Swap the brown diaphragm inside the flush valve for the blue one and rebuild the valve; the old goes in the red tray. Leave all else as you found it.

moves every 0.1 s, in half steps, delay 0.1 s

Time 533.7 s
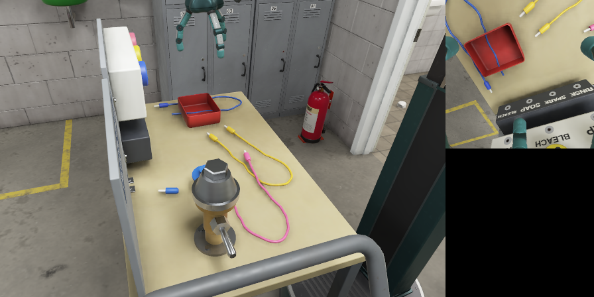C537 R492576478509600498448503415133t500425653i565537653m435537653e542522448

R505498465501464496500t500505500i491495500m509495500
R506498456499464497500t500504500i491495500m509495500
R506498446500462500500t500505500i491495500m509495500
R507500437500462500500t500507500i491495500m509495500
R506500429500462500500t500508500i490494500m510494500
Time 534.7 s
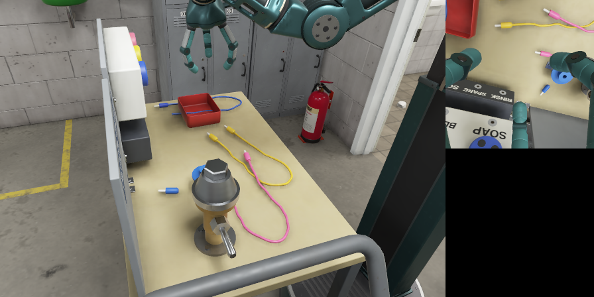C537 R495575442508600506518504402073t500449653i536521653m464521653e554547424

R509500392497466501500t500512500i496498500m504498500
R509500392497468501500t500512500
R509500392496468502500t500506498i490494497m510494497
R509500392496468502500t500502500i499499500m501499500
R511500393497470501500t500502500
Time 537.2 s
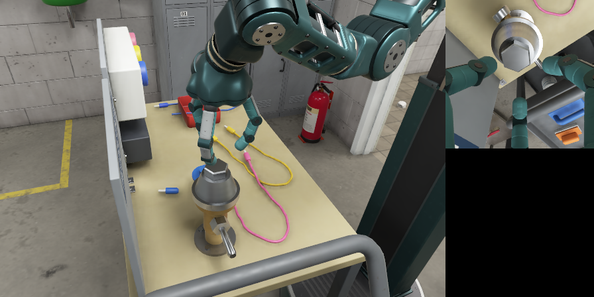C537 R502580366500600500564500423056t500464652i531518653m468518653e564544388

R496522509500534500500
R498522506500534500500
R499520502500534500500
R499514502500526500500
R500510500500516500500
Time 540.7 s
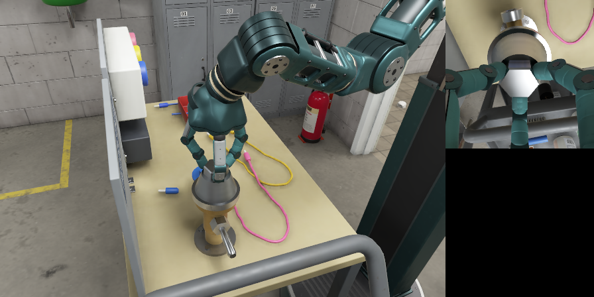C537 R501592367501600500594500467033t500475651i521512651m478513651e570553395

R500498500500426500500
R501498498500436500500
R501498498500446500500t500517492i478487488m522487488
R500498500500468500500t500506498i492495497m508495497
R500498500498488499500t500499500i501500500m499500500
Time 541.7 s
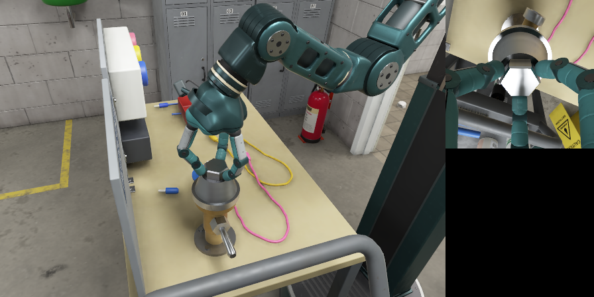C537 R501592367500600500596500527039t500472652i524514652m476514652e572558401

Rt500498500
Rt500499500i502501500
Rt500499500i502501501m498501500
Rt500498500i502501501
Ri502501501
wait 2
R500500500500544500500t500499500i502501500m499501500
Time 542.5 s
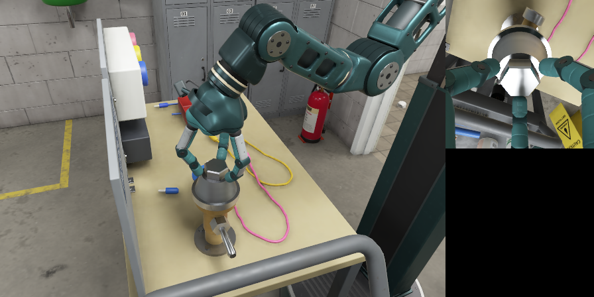C537 R501592367500600500596500527048t500467652i528516652m472516652e572558401

R500500500500590500500
R500498500500610500500
R500498500500612500500
R499498497502612501500
R498500499503612499500t500502500i498499500m502499500
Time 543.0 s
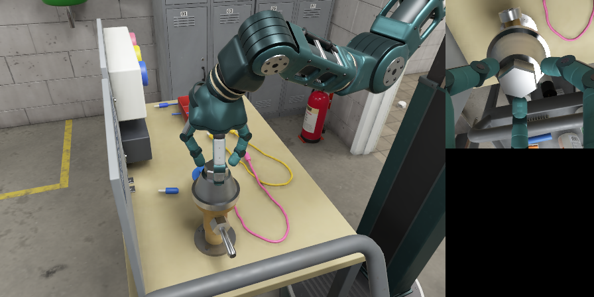C537 R501592367500600499585499448051t500466652i530517652m471517652e569553395

R498500499501612498500t500507500i493496500m506496500
R498498499500602500500t500506501i495497500m504497501
R499498502502564501500t500504499i494496498m505497499
Rt500509496i489494495m511494495
Rt500514494i482489491m518490491
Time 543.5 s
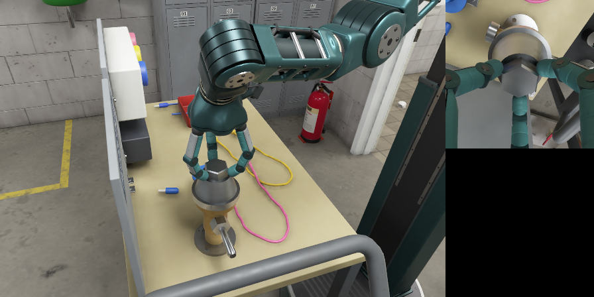C537 R501592367500600500522500402042t500471652i525515652m475515652e560538387

R500498500500492500500
R500498500498456499500
R500498500498416499500
R501498498499394502500
R503498499499388502500
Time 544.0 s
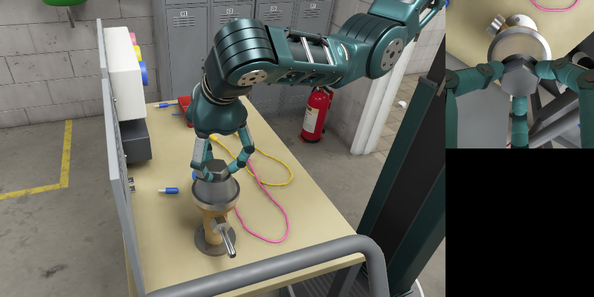C537 R501592367501600500559499419038t500472651i524514651m476514651e563544389

R502498501499388502500
R500498500500388500500
R502498501500388500500
R500498500499396502500t500509497i488493495m512493495
R500498500499434502500t500503499i496498499m504498499
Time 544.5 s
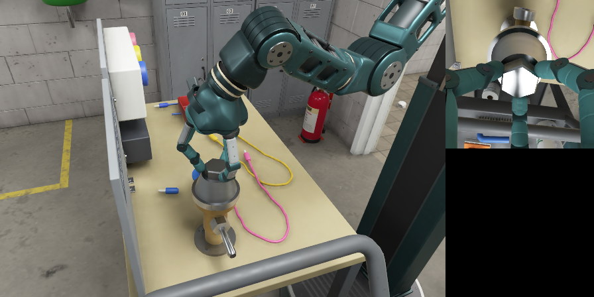C537 R501592367501600500600499508038t500472651i524514651m476514651e571556399

Rt500499500i501500500m499500500
Rt500499500
Rt500498500i501501500m499501500
Rt500498500i501501500m498501500
R500500500498508499500t500498500
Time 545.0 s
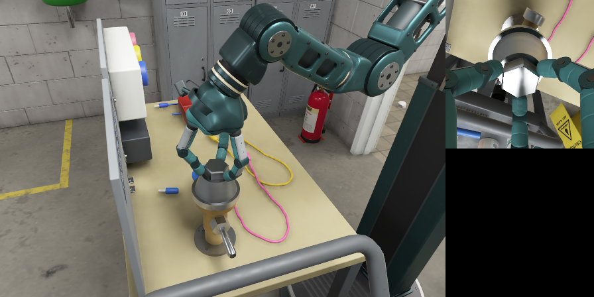C537 R501592367500600500596500527043t500470652i526515652m475515652e572558401

R502500501499544497500
R502500501501584498500
R501500498502606501500i501501500
R499500497502612501500t500499500m499501500
R499500497500612500500t500498500i502501500m498501500
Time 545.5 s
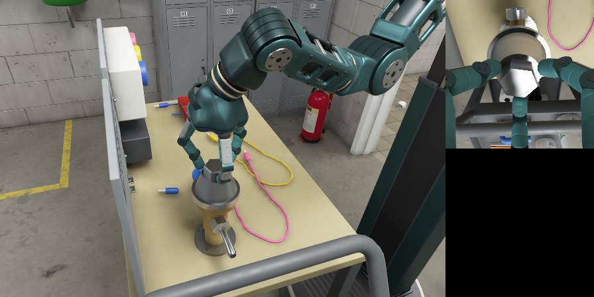C537 R501592367500600500594499466046t500469652i527516652m473516652e571555397

R498500499500612500500t500501501i498499501m501499501
R499500502501612498500t500508501i493496501m507496501
R497498501503602499500t500501500i498499500m502499500
R499498502502564501500t500507498i491495497m509495497
R500498500500524500500t500511495i485492493m515492493
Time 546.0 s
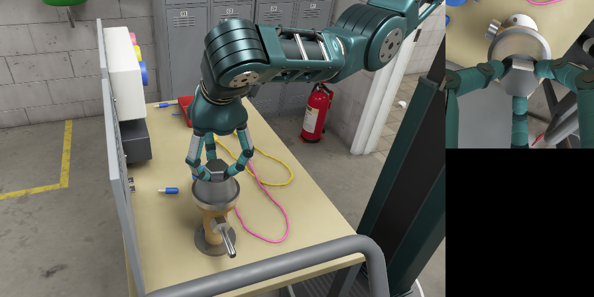C537 R501592367500600500526500403040t500471653i524514653m476514653e561540387

Rt500517494i479488490m520488491
R500498500500492500500i481489491
R500498500500454500500t500509497i487493495m513493495
R500500500500414500500t500510497i486492494m514492494
R500500500499394502500t500509497i487493495m513493495
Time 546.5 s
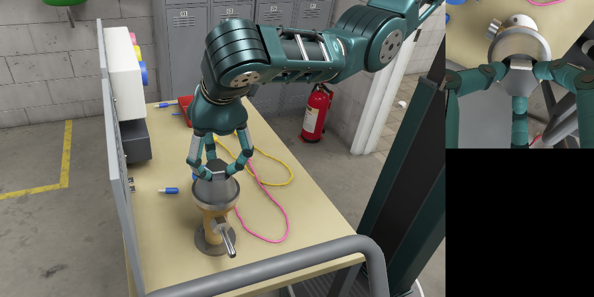C537 R501592367501600500542500409034t500474652i522513652m478513652e561540388

R500500500499388502500t500510496i486492493m514492494
R500500500500386500500i486492494
R500500500500388500500i487493494m513493494
R500500500500388500500
R500500500500396500500t500507498i490494496m510494496
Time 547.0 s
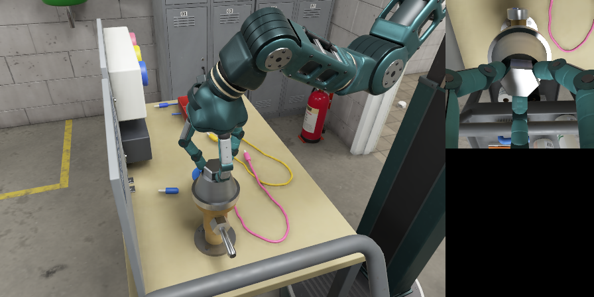C537 R501592367501600500599499488034t500474652i522513652m478513652e571555397

R500500500499436502500t500502499i496498499m503498499
R500500500499476502500t500499500i501500500m499500500
Rt500499500
Rt500498500i501501500m499501500
Rt500498500i502501500m498501500
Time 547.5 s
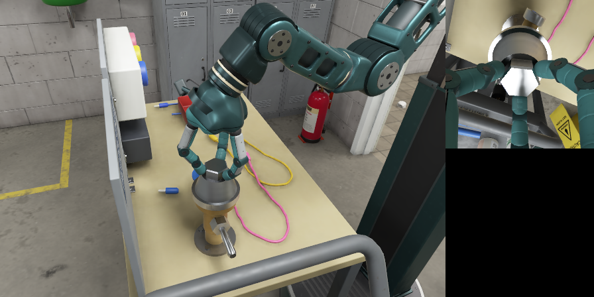C537 R501592367500600500596500527038t500473652i524514652m476514652e572558401

Rt500494500i505503500m495503500
Rt500495500i506503500m495503500
hold
R500500500501508498500i502501500
R500500500501544498500
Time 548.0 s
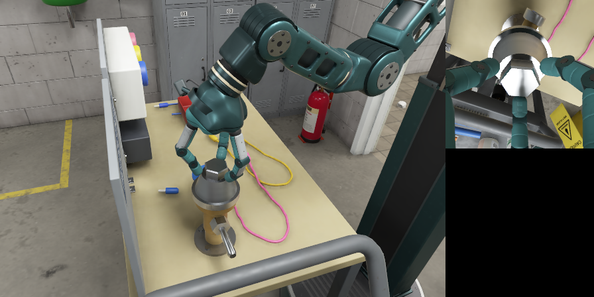C537 R501592367500600500597500526050t500467652i529517653m471517652e572558402

R501500498500584500500
R501500498500606500500
R501500498500610500500
R498500499500612500500
R498500499502614501500t500502500i497498500m502499500
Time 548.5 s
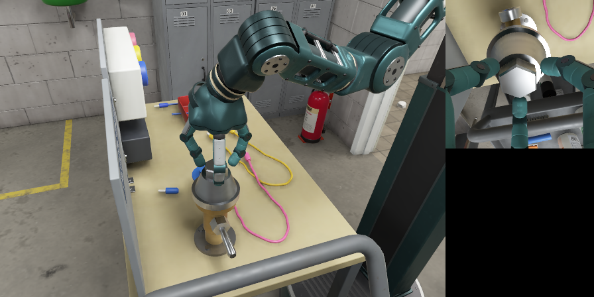C537 R501592367501600499579499439051t500467652i530517653m471517652e568550393

R498498499503612499500t500507500i493496500m507496500
R498498499500602500500t500503501i498499500m502499500
R499498502500564500500t500504499i494496498m506496498
Rt500509497i487493495m512493495
Rt500516494i480488491m519489491
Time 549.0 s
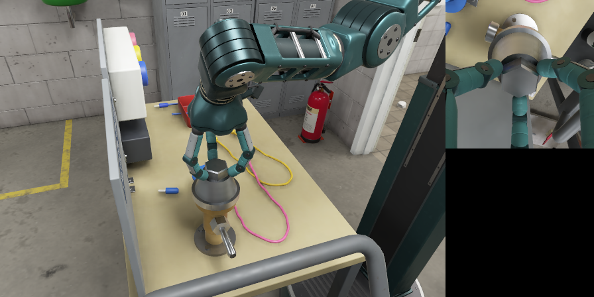C537 R501592367500600500522500402042t500471652i525515652m475515652e560538387

R500500500500492500500
R500500500500456500500
R500498500500416500500
R500498500499394502500
R500498500499388502500
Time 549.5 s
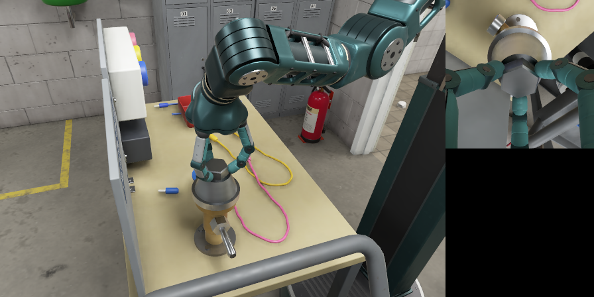C537 R501592367501600500559500419038t500472652i524514652m476514651e563544389

R500498500500386500500
R500498500500388500500
R502498501499390502500
R502498501499396502500t500510496i486492494m513492495
R500498500500434500500t500503499i495497499m505497499
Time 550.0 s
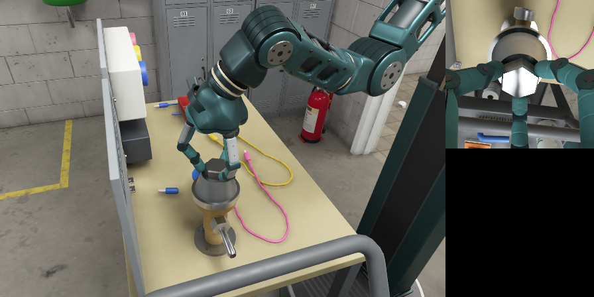C537 R501592367500600500600500507038t500472652i524514652m476514651e572556399

Rt500499500i501500500m499500500
Rt500499500i501501500
Rt500498500i501501500m499501500
Rt500498500i501501500m498501500
R502500501500508500500t500497500i502501500m497502500
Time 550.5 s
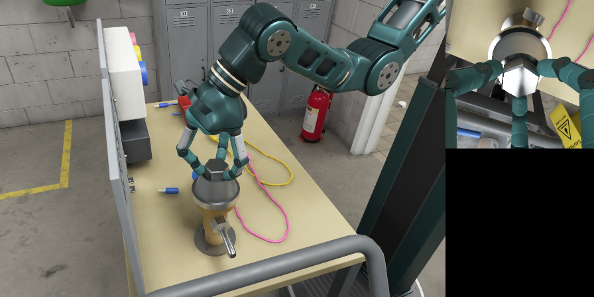C537 R501592367500600500596500527043t500470652i526515653m474515652e572558401

R502500501500544500500
R502502501500584500500t500498500i502501500
R499500497500606500500i502501500
R499500497500612500500t500499500m499501500
R499500497500612500500t500499500
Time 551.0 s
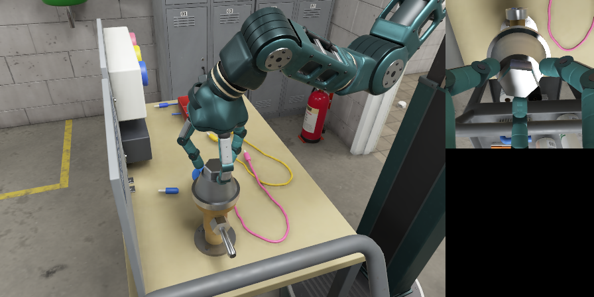C537 R501592367501600499594499466049t500467652i529516653m472516652e571555397

R498500499501612498500t500502500i497498500m502499500
R497500501503610499500t500508500i492495500m507496500
R499498502502602501500t500501500i498499499m501499500
R500498500502564501500t500506498i492495497m508496498
R500500500500524500500t500503500i496498500m502499500
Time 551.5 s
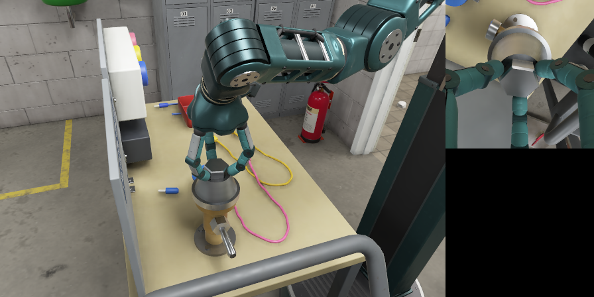C537 R501592367500600500526500403041t500471652i524514652m475515652e561540388

Ri497498501m503498501
R500500500500492500500t500499500i499500500m501499500
R500500500498454499500t500505498i491495496m509495496
R500502500498414499500t500511495i484491492m516491492
R500502500500394500500t500514494i482490491m518490491
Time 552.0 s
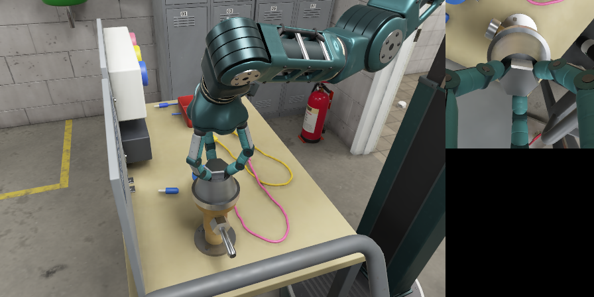C537 R501592367501600499542499409036t500473652i522513652m477513652e561540388

R500500500499388502500t500513495
R500500500499386502500m516491492
R500500500499388502500
R500500500499390502500
R500500500499398502500t500510497i487493494m512493495
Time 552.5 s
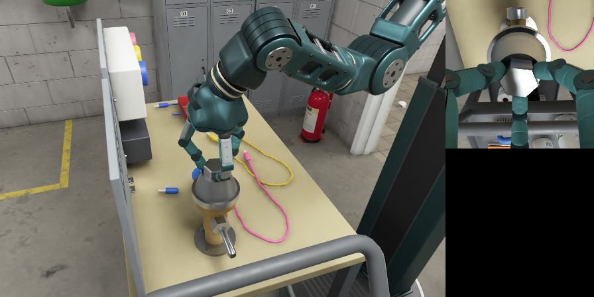C537 R501592367501600500599499488034t500474651i521512652m478513651e571555397

R498498499499434502500t500503499i496497498m504498498
R498500499t500499500i501500500m499500500
Rt500499500
R500500500t500498500i501501500m499501500
Rt500498500i501501500m498501500
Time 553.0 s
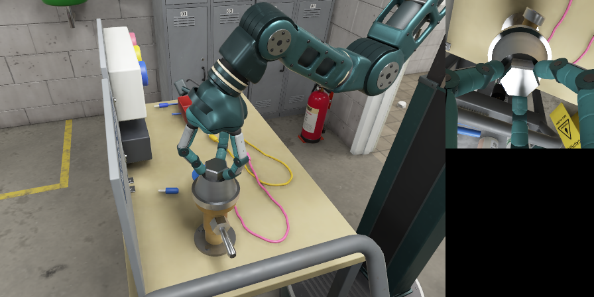C537 R501592367500600499596500527039t500472652i524514652m476514652e572558402

Rt500496500i503502500m497502500
Rt500497500
Ri503502500m498501500
R500500500501508498500t500499500i503502500m498501500
R500500500501544498500t500499500m498501500
